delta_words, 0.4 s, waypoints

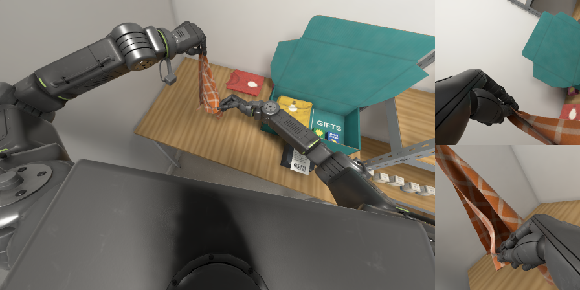R 9 495 394, -93 27 -23, -25 -3 97, 0, tips 13 36 105, 19 41 105, 6 41 107, -11 38 102, -23 40 92. L -45 291 442, 30 78 56, -76 55 -36, 0, tips 10 -42 102, 19 -41 105, 0 -44 108, -11 -38 102, -23 -40 92. Base. Camera 1490, 0 91 40, 100 0 0

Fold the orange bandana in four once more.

R right 28 up 24 near 18 tipaway 4 ccw 9 tipright 14t503527488i496485493m498490495r500500500l500500500 L left 13 down 3 near 8 tipnear 4 ccw 4 tipright 3t505482490i497512494m503512494r500500500l500500500 B500500500
